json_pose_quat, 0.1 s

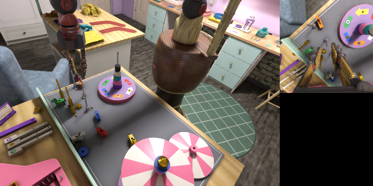R 693 178 186, -1 0 -100, -98 17 1, 30. Camera 638 780 618, -29 -66 -70, -95 29 12
{"arm": {"position": [0.693, 0.178, 0.186], "rotation": [0.004, 0.643, -0.766, -0.001], "gripper": 0.030}}

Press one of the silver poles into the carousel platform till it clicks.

{"arm": {"position": [0.691, 0.178, 0.174], "rotation": [0.002, 0.643, -0.766, -0.001]}}
